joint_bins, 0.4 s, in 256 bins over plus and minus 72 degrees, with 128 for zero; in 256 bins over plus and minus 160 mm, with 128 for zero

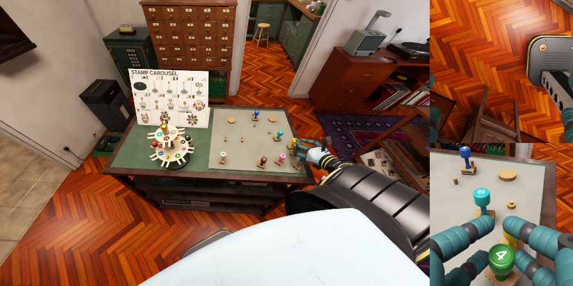R joints -19 -7 70 115 69 -63 30, 303 -557 97, 88 -22 -42, -24 -97 0, 6, tips 19 -13 129, 19 9 128, -19 18 131, -19 -18 131. L joints 37 130 -21 113 -53 97 -85, 291 450 399, 0 0 -100, 0 -100 0, 112, tips 19 66 131, 19 -66 131, -19 -66 131, -19 66 131. Torso joints 749. Base. Head -26 52. Camera 118 -32 622, 55 -27 -79, -44 -90 0

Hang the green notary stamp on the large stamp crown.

125 133 116 142 134 110 131 13 128 128 128 128 128 128 128 128 128 128 128 128 128 128 128 128 128 128 128 255 128 128 128 128 128 128 128 128 128 128 128 128 128 128 128 128 128 128
